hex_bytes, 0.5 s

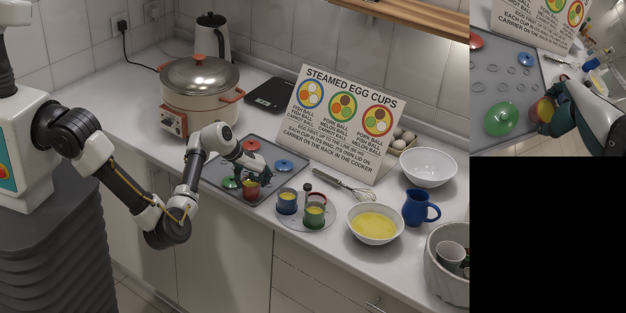R 55 1183 1484, 0 100 0, 98 0 22, 53, tips 15 12 124, 24 79 125, 6 80 125, -10 40 65, -22 39 59. Base. Camera 1236, 0 59 81, 100 0 0

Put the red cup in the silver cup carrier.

8018047318008008009EC8068C47CF7FD78C7EE80178E7EA8017FF7C98018087D2800800800
